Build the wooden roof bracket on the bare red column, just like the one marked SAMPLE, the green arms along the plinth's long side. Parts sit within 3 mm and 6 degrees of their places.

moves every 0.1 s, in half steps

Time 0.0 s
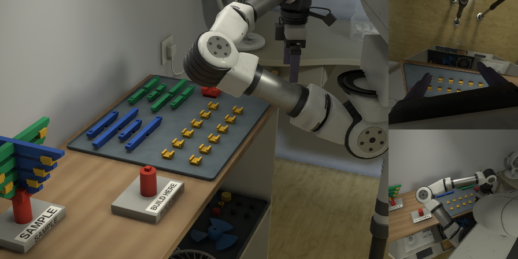C527 R558652625500600499500499400110e506615555

hold
R500496500
R500488500e500486500
R500474500e500472500
R500460500e500458500
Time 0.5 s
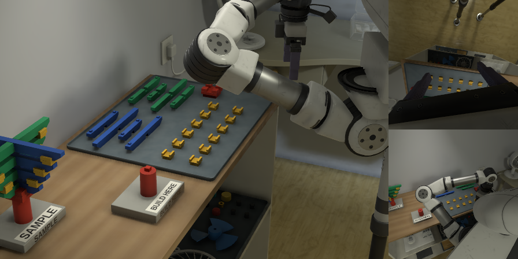C527 R558650625500600499499499400110e506613555

R500450500e500454500
R500442500e503448501
R500444500e503450501
R500450500e501452502
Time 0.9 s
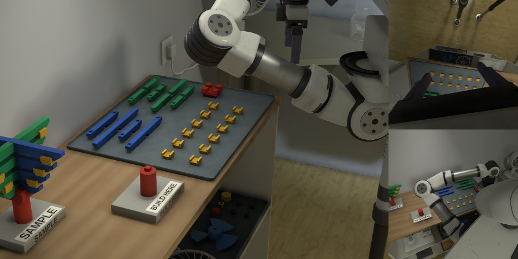C527 R558639625500600499500499400110e506603555

R500456500e500454500
R500456500e500454500
R500456500e500454500
R500452500e500454500
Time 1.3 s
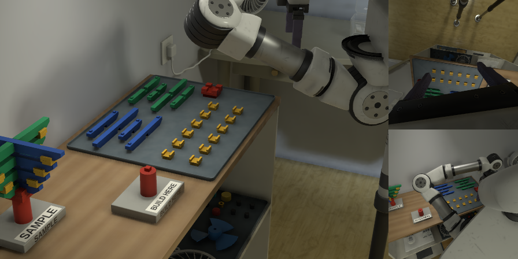C527 R558631625500600499500499400110e506594555

R500454500e500454500
R500454500e500454500
R500456500e500454500
R500456500e500456500
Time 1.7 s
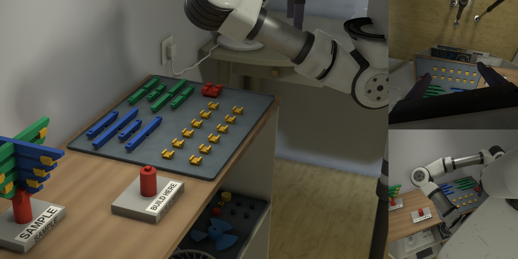C527 R558620625500600499500499400110e506584555

R500458500e500458500
R500464500e498460501
R500476500e497466499
hold
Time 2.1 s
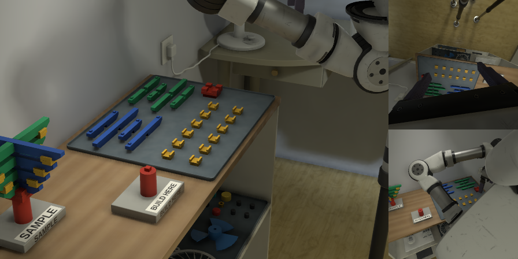C527 R558614625500600499499499400110e506576555

R500498500
hold
hold
hold
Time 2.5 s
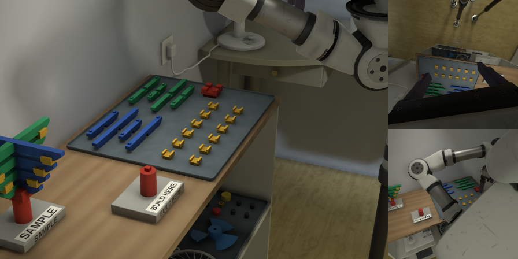C527 R558613625500600499500499400110e506576555

hold
B499498500
B497492500
B494484500
B491475500
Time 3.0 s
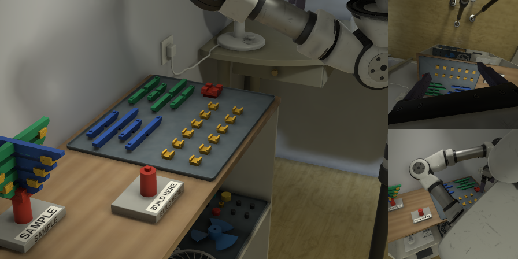C527 R559613627500600499500499400110e507576557

B489468500
B487463500
B486460500
B485458500
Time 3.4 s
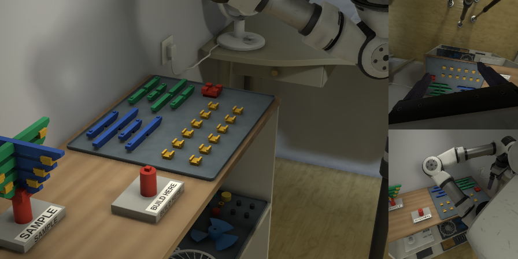C527 R564613641500600499499499400110e512576571

B486459500
B486461500
B488466500
B490472500
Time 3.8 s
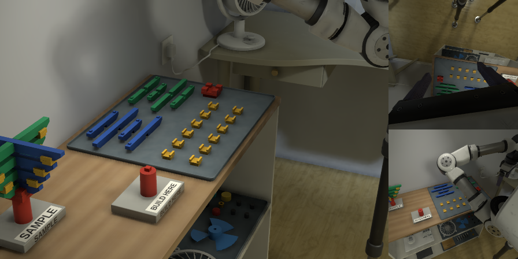C527 R570613657500600499500499400110e518576587

B493480500
B496488500
hold
hold
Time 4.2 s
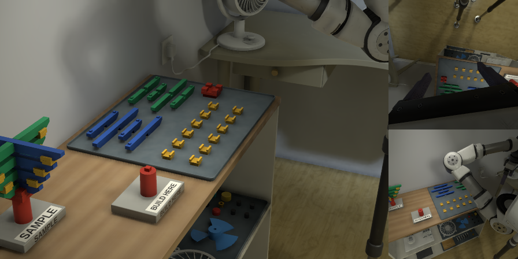C527 R572613663500600499500499400110e520576593

hold
hold
hold
hold
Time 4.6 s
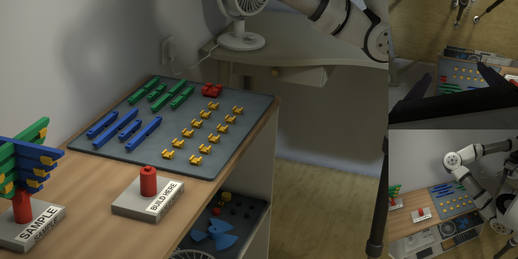C527 R572613662500600499500499400110e520576593

hold
R491506505500498500500
R482514510502496499460
R465526520503486495460
R449536530504478492460
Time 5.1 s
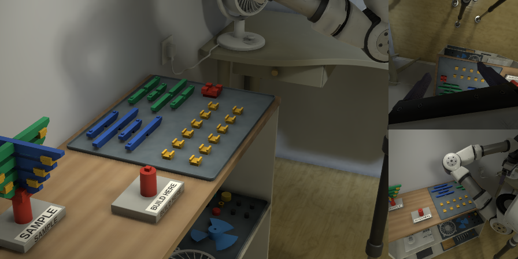C527 R568615665501600500503500400110e519578592

R435548539506470492500
R430554542508466491500
R426558544508464491470
R426558544508462491500
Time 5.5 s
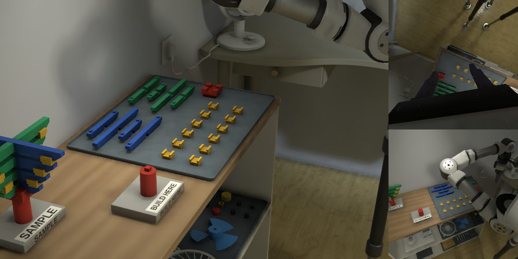C527 R555626672507600505525503403067e516585589

R426560544509462491500
R428560543509462489500
R427564541509464489500
R429564540508464491500
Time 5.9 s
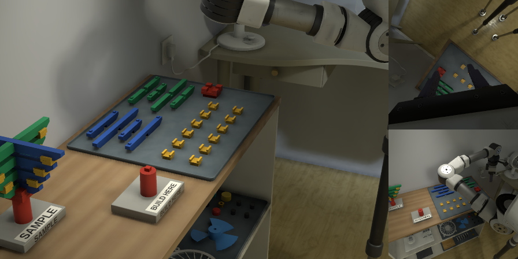C527 R543636680512599511547505412066e514594587

R430568542508462491500
R432568542508462491500
R435572540509462489500
R437574538509464489500
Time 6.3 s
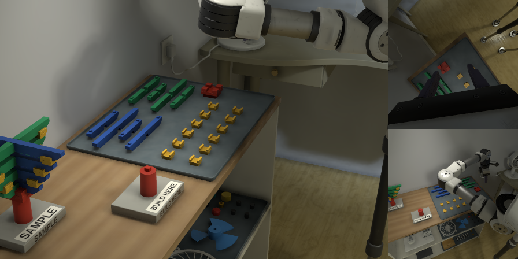C527 R527652689515597520570504429066e512603587

R441578537509464491500
R444580535508464491500
R455580530508464491500
R463578523508466491500
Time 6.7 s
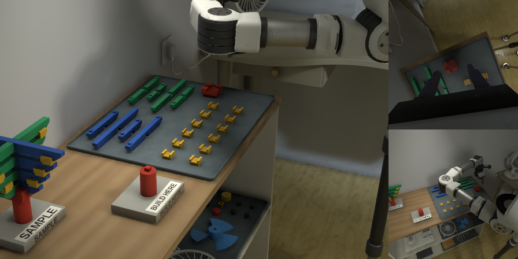C527 R516668696516594529586502448066e511613589

R475568515506474494500
R484554509505482496500
R493538504
R496524501502496499500
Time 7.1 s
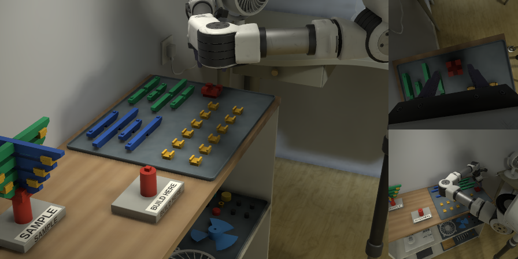C527 R513679698515593534592500460066e512620588

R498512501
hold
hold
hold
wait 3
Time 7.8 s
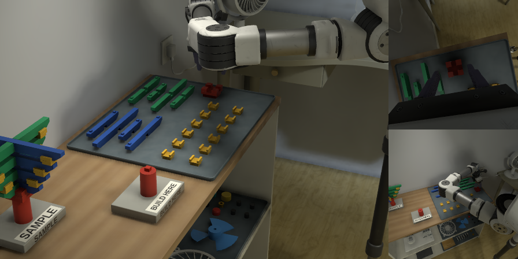C527 R512681698515593535592500461066e512621588

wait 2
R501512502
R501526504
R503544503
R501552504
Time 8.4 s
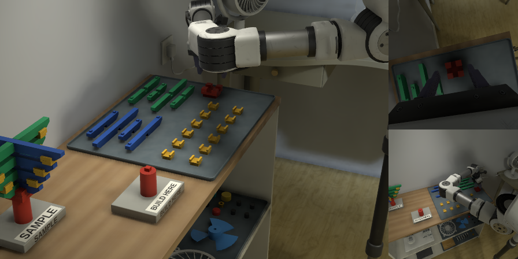C527 R513685698515593535592500461066e512623589

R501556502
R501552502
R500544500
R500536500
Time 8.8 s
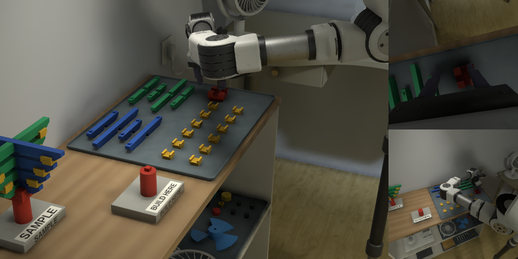C527 R513693699515592535592500461066e512627589

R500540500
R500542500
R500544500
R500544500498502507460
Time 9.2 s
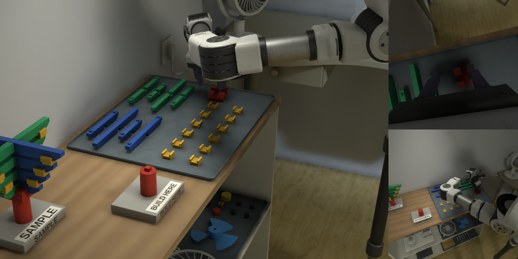C527 R513693699517592535592498461066e512628590

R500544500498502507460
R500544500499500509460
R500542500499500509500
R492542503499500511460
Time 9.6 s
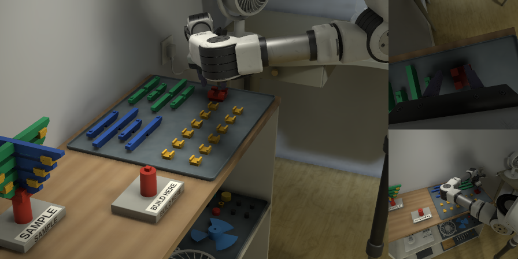C527 R514693698519592534591496460053e513629590

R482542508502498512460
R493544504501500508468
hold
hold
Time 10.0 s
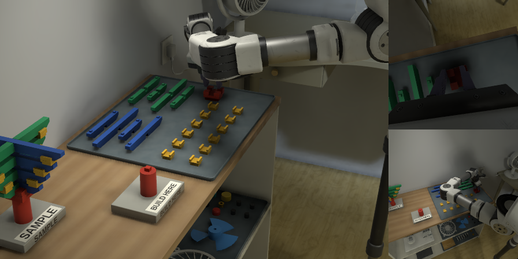C527 R514693698518592534592497460032e512628590

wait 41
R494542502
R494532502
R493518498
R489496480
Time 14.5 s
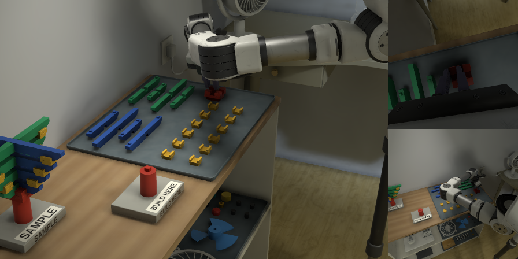C527 R513694698516593534592499460017e512628590

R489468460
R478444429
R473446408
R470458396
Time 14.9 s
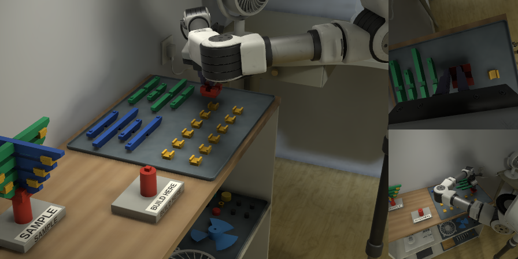C527 R509685683515593535592500460016e513623577

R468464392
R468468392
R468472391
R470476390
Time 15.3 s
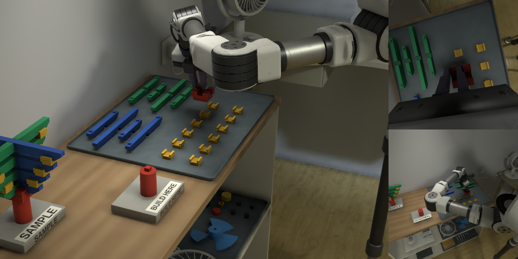C527 R502678662515593535592500460016e519620558

R469476388e543496414
R469478388e547500419
R467482389
R468482391
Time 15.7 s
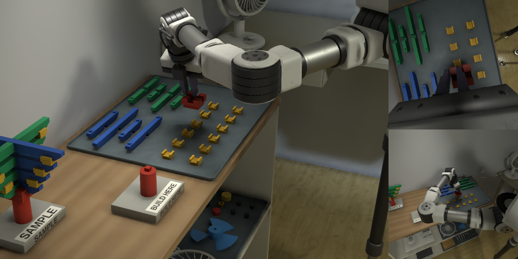C527 R496674640515593535592500460016e528619541

R470486390
R469484388498498501500
R469486388
R469486388
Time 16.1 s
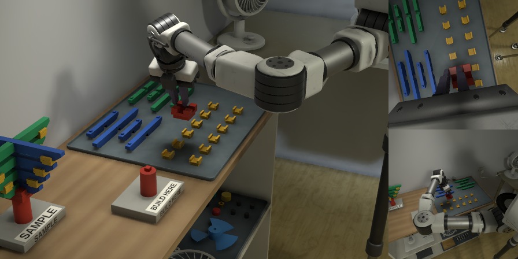C527 R490671618515593534592500461016e538618529

R469488388500500500500
R466490387
R466490387
R469492388
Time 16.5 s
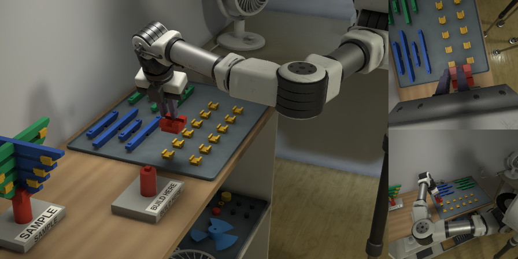C527 R484668595514593535592500461016e546617521

R469492388
R469496388
R469496388
R469500388
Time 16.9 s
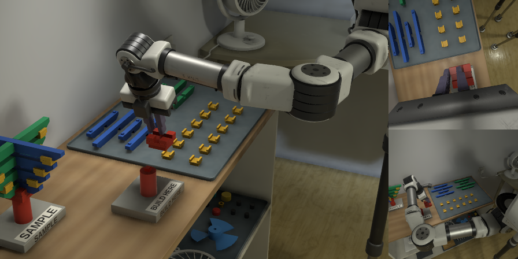C527 R478667573515593535592500461016e552617518

R468502391
R470508396
R473512408
R482518426
